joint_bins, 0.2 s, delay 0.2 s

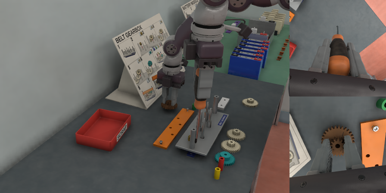R joints -15 75 10 56 0 39 -75, 559 -56 890, 0 0 -100, -100 1 0, 26. L joints 33 -5 30 107 0 47 -1, 322 356 1181, 0 -1 -100, -53 85 0, 30. Torso joints 854. Base. Camera 127 1055 1541, 38 -79 -47, -90 -45 2

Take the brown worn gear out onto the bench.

128 129 128 127 128 128 128 0 128 128 128 128 128 128 128 56 128 128 128 128
